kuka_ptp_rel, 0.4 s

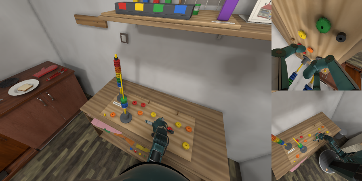R joints 2 -7 114 4 -44 -144, 497 56 103, 45 42 -78, -85 48 -23, 64, tips 0 -43 144, -19 -11 99, -49 28 153. Torso joints 713. Base. Head 23 45. Camera 105 33 831, 65 28 -70, 40 -92 0

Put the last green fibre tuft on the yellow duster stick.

PTP_REL {A1 7.61, A2 0.32, A3 -10.40, A4 6.82, A5 10.32, A6 -7.80}
GRIP(64.3)
